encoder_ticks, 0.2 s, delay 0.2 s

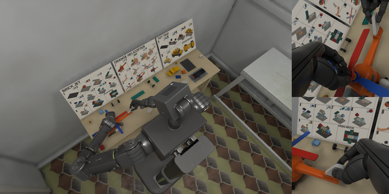R joints 5 25 -44 109 13 -43 64, 418 12 113, 0 64 -77, 100 1 0, 0, tips 13 29 104, 14 46 105, 6 38 53, -9 36 47, -18 35 43. L joints 38 61 -72 123 28 -50 41, 416 170 148, 2 3 -100, -85 53 0, 18, tips 13 -21 104, 20 -51 105, 5 -53 105, -8 -33 53, -17 -33 48. Torso joints 868. Base. Camera -81 292 1404, 35 -30 -89, -61 -79 2
2105,2331,1544,3291,2198,1562,2779,0,13,29,104,14,46,105,6,38,53,-9,36,47,-18,35,43,2477,2740,1224,3453,2369,1477,2512,18,13,-21,104,20,-51,105,5,-53,105,-8,-33,53,-17,-33,48,868,0,0,2048

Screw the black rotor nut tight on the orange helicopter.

2106,2330,1544,3289,2199,1563,2778,0,14,41,100,16,35,100,6,38,52,-9,36,47,-18,35,42,2713,2715,1054,3248,3144,1530,1404,3,14,-43,97,19,-42,102,4,-42,101,-8,-33,50,-17,-33,45,869,0,0,2048
